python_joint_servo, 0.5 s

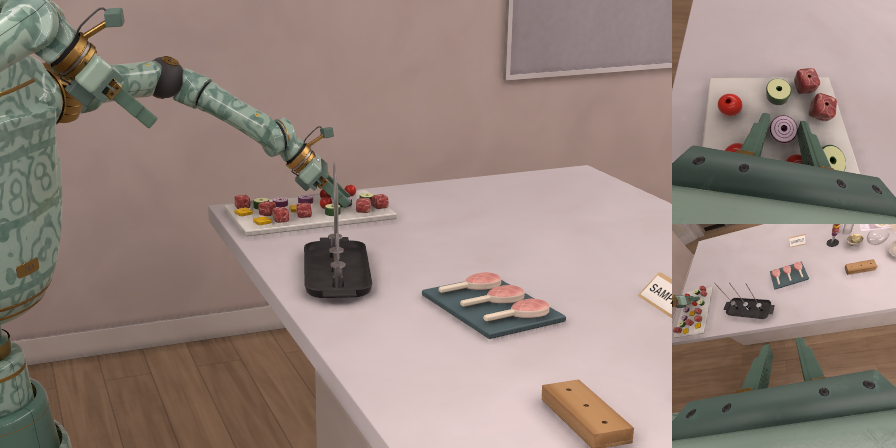R joints 113 46 -72 103 -107 86 -11, 525 -125 391, 48 52 -70, 74 -68 1, 34. L joints 69 87 -89 80 65 -27 -126, 488 678 30, 64 31 -70, 44 -90 0, 40. Torso joints 346. Base. Camera 1447 -1416 734, -40 86 -32, 91 42 -1
right.servo_j([1.973, 0.805, -1.249, 1.793, -1.870, 1.503, -0.184])
right.gripper.move(0.034)
left.servo_j([1.198, 1.513, -1.553, 1.402, 1.127, -0.479, -2.201])
left.gripper.move(0.040)
torso.move(0.346)
base.move(0.000, 0.000, 0.000)

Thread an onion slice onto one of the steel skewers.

left.servo_j([1.197, 1.511, -1.553, 1.400, 1.126, -0.477, -2.201])
left.gripper.move(0.032)
